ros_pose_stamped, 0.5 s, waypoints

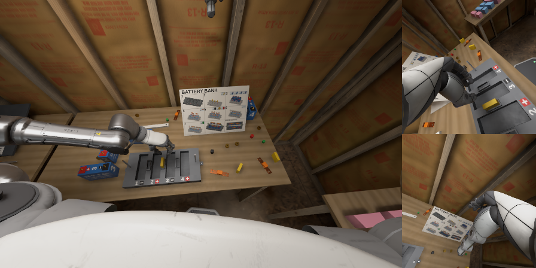R 559 30 677, 0 0 -100, 100 0 0, 104, tips 9 -10 133, 25 112 135, 7 113 135, -11 113 131. L 411 220 164, 0 0 -100, -21 98 0, 26, tips 15 -30 134, 26 -72 136, 7 -72 135, -11 -43 71. Base. Head 5 55. Camera 125 10 759, 57 5 -82, 9 -100 0
right_pose: {position: {x: 0.5592, y: 0.0299, z: 0.6772}, orientation: {x: 0.707, y: 0.707, z: -0.001, w: 0.000}}
right_gripper: {position: 0.1037}
right_thumb: {thumb_x: 0.0088, thumb_y: -0.0100, thumb_z: 0.1331}
right_index: {index_x: 0.0249, index_y: 0.1122, index_z: 0.1349}
right_middle: {middle_x: 0.0065, middle_y: 0.1127, middle_z: 0.1353}
right_ring: {ring_x: -0.0114, ring_y: 0.1131, ring_z: 0.1313}
left_pose: {position: {x: 0.4113, y: 0.2196, z: 0.1637}, orientation: {x: -0.105, y: 0.994, z: -0.002, w: 0.002}}
left_gripper: {position: 0.0261}
left_thumb: {thumb_x: 0.0151, thumb_y: -0.0296, thumb_z: 0.1339}
left_index: {index_x: 0.0260, index_y: -0.0721, index_z: 0.1355}
left_middle: {middle_x: 0.0072, middle_y: -0.0718, middle_z: 0.1349}
left_ring: {ring_x: -0.0106, ring_y: -0.0433, ring_z: 0.0711}
base: {forward: 0.0000, left: 0.0000, turn_left: 0.000}
head: {pan: 0.093, tilt: 0.961}

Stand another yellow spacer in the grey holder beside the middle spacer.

right_pose: {position: {x: 0.5612, y: 0.0294, z: 0.6764}, orientation: {x: 0.707, y: 0.707, z: -0.002, w: 0.000}}
left_pose: {position: {x: 0.4743, y: 0.0396, z: 0.1347}, orientation: {x: 0.050, y: 0.999, z: 0.000, w: -0.001}}
left_gripper: {position: 0.0262}
left_thumb: {thumb_x: 0.0154, thumb_y: -0.0295, thumb_z: 0.1339}
left_index: {index_x: 0.0259, index_y: -0.0722, index_z: 0.1355}
left_middle: {middle_x: 0.0072, middle_y: -0.0719, middle_z: 0.1349}
left_ring: {ring_x: -0.0106, ring_y: -0.0433, ring_z: 0.0712}
base: {forward: -0.0001, left: 0.0001, turn_left: 0.001}
head: {pan: 0.095, tilt: 0.961}
